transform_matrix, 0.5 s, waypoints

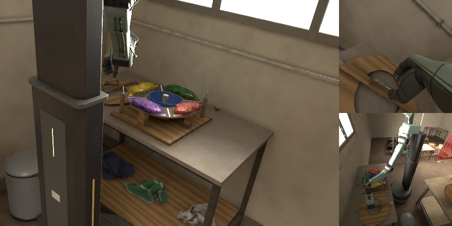R 560 486 122, 0 -1 -100, 2 100 -1, 38, tips 20 27 148, 27 85 150, 5 85 150, -16 86 145. Base. Camera -693 -755 777, 76 48 -45, 58 -80 13
matrix: -1.000 0.025 -0.001 0.560 0.025 1.000 -0.007 0.486 0.001 -0.007 -1.000 0.122; gripper: 0.038; thumb: 0.020 0.027 0.148; index: 0.027 0.085 0.150; middle: 0.005 0.085 0.150; ring: -0.016 0.086 0.145
base: 0.000 0.000 0.000

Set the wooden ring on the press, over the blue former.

matrix: -1.000 0.023 -0.001 0.560 0.023 1.000 -0.001 0.486 0.001 -0.001 -1.000 0.084; index: 0.027 0.084 0.150; middle: 0.005 0.084 0.150
